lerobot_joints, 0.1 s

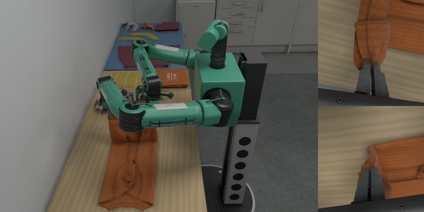R joints 99 11 -92 118 99 -89 107, 375 41 994, 0 -6 -100, 0 100 -6, 2. L joints 101 22 -100 89 -79 81 -114, 618 37 993, 1 -7 -100, 0 100 -7, 4. Torso joints 607. Base. Camera 301 1268 1896, 3 -82 -57, -100 -2 -3
{"right_j1.pos": 99.4, "right_j2.pos": 10.7, "right_j3.pos": -92.1, "right_j4.pos": 118.5, "right_j5.pos": 98.9, "right_j6.pos": -88.7, "right_j7.pos": 107.2, "right_grip.pos": 2, "left_j1.pos": 100.9, "left_j2.pos": 21.7, "left_j3.pos": -99.7, "left_j4.pos": 89.0, "left_j5.pos": -78.7, "left_j6.pos": 80.9, "left_j7.pos": -114.3, "left_grip.pos": 3, "t1.pos": 607.1, "forward.pos": 0.0, "left.pos": 0.0, "turn_left.pos": 0.0}

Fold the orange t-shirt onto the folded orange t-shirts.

{"right_j1.pos": 99.4, "right_j2.pos": 10.8, "right_j3.pos": -92.1, "right_j4.pos": 118.5, "right_j5.pos": 99.0, "right_j6.pos": -88.8, "right_j7.pos": 107.2, "right_grip.pos": 0, "left_j1.pos": 100.7, "left_j2.pos": 21.6, "left_j3.pos": -99.8, "left_j4.pos": 88.9, "left_j5.pos": -78.9, "left_j6.pos": 80.7, "left_j7.pos": -114.2, "left_grip.pos": 0, "t1.pos": 607.1, "forward.pos": 0.0, "left.pos": 0.1, "turn_left.pos": 0.0}
